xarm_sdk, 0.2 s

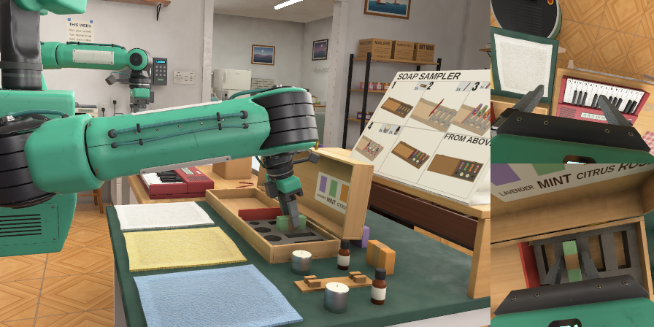R 661 -9 51, 30 0 -95, -1 -100 -1, 37. L 339 468 239, 0 0 -100, 0 100 0, 110. Base. Camera 153 -957 379, 36 92 -17, 93 -36 5
right.set_servo_cartesian([660.9, -9.3, 50.9, -179.6, -17.5, -0.7])
right.set_gripper_position(290)
left.set_servo_cartesian([339.4, 468.1, 238.9, -179.9, -0.1, 180.0])
left.set_gripper_position(850)
base.move(0.0, 0.0, 0.0)

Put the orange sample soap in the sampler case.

right.set_servo_cartesian([659.0, -10.6, 72.2, -179.7, -17.5, -0.7])
left.set_servo_cartesian([339.3, 468.2, 238.9, -179.9, -0.1, 180.0])
base.move(-0.1, 0.0, 0.0)
